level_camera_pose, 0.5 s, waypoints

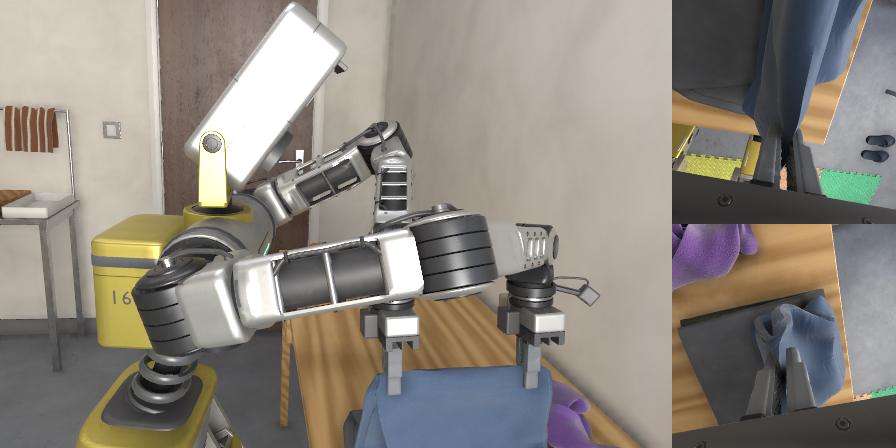R 315 403 699, 7 99 -9, 15 -10 -98, 7. L 103 403 667, 6 99 -9, 14 -10 -98, 7. Base. Camera 1363, 1 24 97, 100 -5 0
R579601425507599491515490402007 L526601417506599491514490402007 B500500500

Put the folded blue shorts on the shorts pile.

R579606426508599489515488402004 L525606418507599489515488402005
